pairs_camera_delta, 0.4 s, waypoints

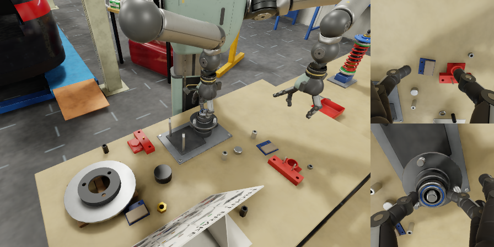R 83 -53 920, -2 74 67, -31 -65 70, 41, tips 0 -30 145, 23 77 145, 0 28 146, -23 78 145. L 443 -58 843, 0 74 67, 53 57 -63, 68, tips 0 44 145, 23 -102 129, 0 -42 147, -23 -103 129. Base. Camera 707, 1 -74 -67

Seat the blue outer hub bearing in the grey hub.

R: position x=+0 y=-3 z=-2 rotation rx=+0.0 ry=-0.1 rz=+0.0 grip=+8 thumb thumb_x=+0 thumb_y=-4 thumb_z=+0 index index_x=+0 index_y=+1 index_z=+0 middle middle_x=+0 middle_y=+5 middle_z=+0 ring ring_x=+0 ring_y=+0 ring_z=+0 | L: position x=+0 y=+0 z=+0 grip=-1 thumb thumb_x=+0 thumb_y=+0 thumb_z=+0 index index_x=+0 index_y=+1 index_z=+0 middle middle_x=+0 middle_y=+0 middle_z=+0 ring ring_x=+0 ring_y=+1 ring_z=+0 | base forward=+0 left=+0 turn_left=+0.0
